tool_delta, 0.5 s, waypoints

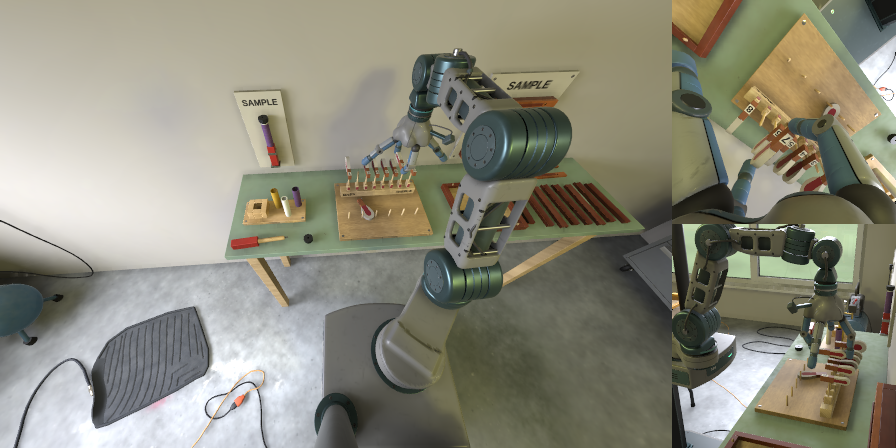R 215 482 564, -1 100 1, -100 -1 -7, 160, tips 0 -126 136, 21 0 160, 0 124 138, -74 0 161. Base. Camera 646, 0 82 57, 100 0 0

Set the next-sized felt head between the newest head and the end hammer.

R478474530501499500500t500500500i489500496m500502498r511500501 B500500500
